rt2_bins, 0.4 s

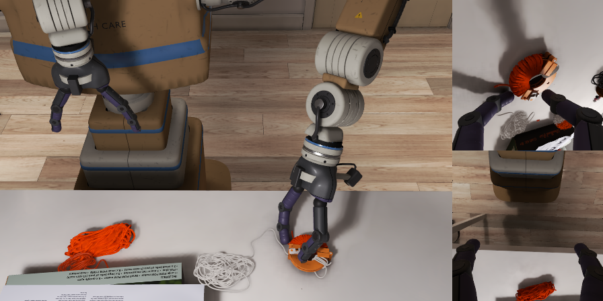R 283 15 104, 0 0 -100, 0 100 0, 126, tips 0 -74 146, 0 74 147. L 485 370 25, 48 -22 -85, 83 43 36, 37, tips 0 27 146, 0 -26 147. Camera 900 279 660, -70 -3 -71, -2 100 -2

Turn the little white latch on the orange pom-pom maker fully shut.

0 128 128 128 128 128 128 0 128 128 128 128 128 128 127 127 129 128 128 128 180 128 128 128 128 128 128
